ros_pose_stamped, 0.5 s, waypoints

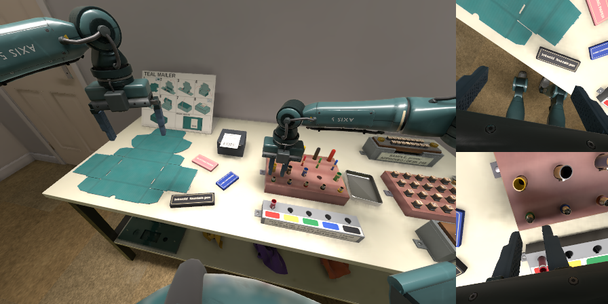R 467 -247 105, 0 0 -100, -39 -92 0, 28. L 506 139 281, 0 0 -100, 0 -100 0, 110. Base. Camera 113 -16 513, 76 -14 -64, -19 -98 0
right_pose: {position: {x: 0.4672, y: -0.2472, z: 0.1045}, orientation: {x: 0.980, y: -0.201, z: 0.001, w: 0.002}}
right_gripper: {position: 0.0278}
left_pose: {position: {x: 0.5059, y: 0.1391, z: 0.2810}, orientation: {x: 1.000, y: 0.000, z: 0.001, w: 0.000}}
left_gripper: {position: 0.1100}
base: {forward: 0.0000, left: 0.0000, turn_left: 0.000}

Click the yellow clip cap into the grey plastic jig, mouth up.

right_pose: {position: {x: 0.5243, y: -0.2715, z: 0.0869}, orientation: {x: 0.980, y: -0.201, z: 0.003, w: 0.002}}
left_pose: {position: {x: 0.5060, y: 0.1391, z: 0.2808}, orientation: {x: 1.000, y: 0.000, z: 0.000, w: 0.000}}
base: {forward: -0.0001, left: -0.0001, turn_left: 0.000}
